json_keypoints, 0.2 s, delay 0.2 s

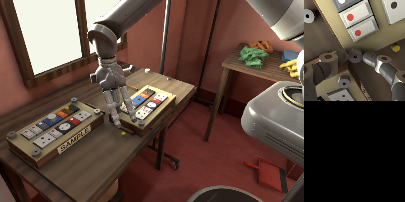R 562 327 92, -5 -4 -100, -98 20 5, 28, tips 0 -27 176, 30 123 159, 0 25 178, -30 124 157. Camera 4 662 566, 59 -57 -57, -66 -75 7
{"arm": {"points": [568.1, 332.4, 212.0, 585.0, 322.5, 91.2, 538.1, 332.3, 93.4], "thumb": [0.0, -26.5, 175.8], "index": [30.3, 122.7, 158.9], "middle": [0.0, 24.6, 177.7], "ring": [-30.3, 124.3, 157.4]}}

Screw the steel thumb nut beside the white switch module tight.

{"arm": {"points": [566.6, 332.1, 212.2, 579.7, 323.0, 91.7, 541.9, 331.9, 93.2], "thumb": [0.0, -21.5, 175.8], "index": [30.3, 125.2, 156.4], "middle": [0.0, 20.6, 177.7], "ring": [-30.3, 124.2, 157.5]}}
